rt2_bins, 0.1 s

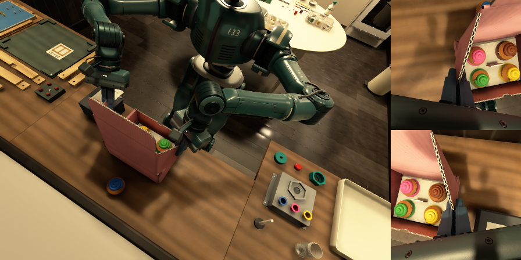R 565 -136 186, 45 19 -87, 40 -92 1, 2. L 566 128 187, 31 -11 -94, -36 -93 -2, 3. Base. Camera 788 222 715, -51 -14 -85, -50 85 16

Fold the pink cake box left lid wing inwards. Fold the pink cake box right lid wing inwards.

0 126 132 127 129 124 114 248 126 124 127 127 125 142 248 128 128 128
